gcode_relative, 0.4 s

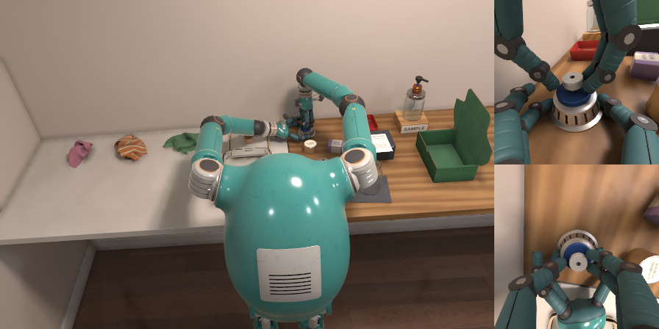R 650 -135 55, 0 -1 -100, -96 -26 1, 29, tips 0 -24 146, 12 22 147, -12 22 146. L 644 -131 19, 24 -92 -31, -97 -21 -14, 78, tips 0 40 146, 12 -69 147, -12 -41 146. Base. Camera -953 38 1216, 76 5 -65, 0 -100 -8

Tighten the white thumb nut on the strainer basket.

T1 G91 G1 X0.3 Y-1.2 Z1.5 A0.0 B0.0 C-2.5 S4.6
T1 M100 (thumb) 0.0 6.5 -2.0
T1 M100 (index) 0.0 -5.6 -1.8
T1 M100 (middle) 0.0 -5.2 -1.6
T2 G91 G1 X0.3 Y0.1 Z0.6 A0.0 B0.0 C0.0 S62.7
